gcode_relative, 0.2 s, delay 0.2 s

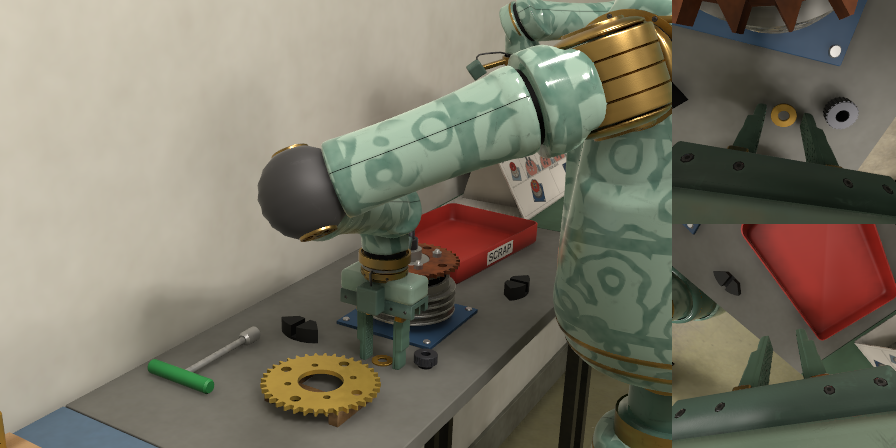R 352 -302 1058, -1 0 -100, 86 -51 -1, 30. L 347 150 852, 0 0 -100, -100 1 0, 42. Base. Camera -196 1081 1402, 53 -79 -32, -83 -56 0

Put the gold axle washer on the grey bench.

T2 G91 G1 X1.4 Y-4.4 Z31.0 A0.0 B0.0 C-0.8 S38.1
